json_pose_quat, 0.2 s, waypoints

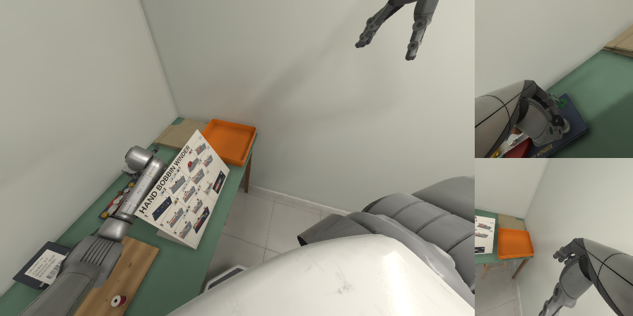R 384 -584 615, 0 0 -100, 100 0 0, 104, tips 9 -10 133, 25 112 135, 7 113 135, -11 113 131. L 741 190 70, 0 0 -100, -70 -71 0, 19, tips 15 -30 134, 25 -66 135, 7 -65 135, -11 -43 71. Base. Camera 124 -38 736, 59 -29 -76, -45 -90 0
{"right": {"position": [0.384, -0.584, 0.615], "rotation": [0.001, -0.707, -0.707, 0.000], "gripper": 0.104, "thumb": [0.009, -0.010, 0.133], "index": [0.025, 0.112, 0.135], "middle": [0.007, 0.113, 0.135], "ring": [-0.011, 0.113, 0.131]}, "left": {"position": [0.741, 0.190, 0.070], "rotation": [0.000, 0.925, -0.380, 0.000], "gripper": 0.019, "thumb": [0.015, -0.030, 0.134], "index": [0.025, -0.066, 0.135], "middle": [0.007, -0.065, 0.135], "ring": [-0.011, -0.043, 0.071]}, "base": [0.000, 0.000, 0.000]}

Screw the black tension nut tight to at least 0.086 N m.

{"left": {"position": [0.741, 0.189, 0.070], "gripper": 0.003, "thumb": [0.017, -0.047, 0.130], "index": [0.025, -0.061, 0.133], "middle": [0.006, -0.060, 0.132], "ring": [-0.011, -0.044, 0.068]}}
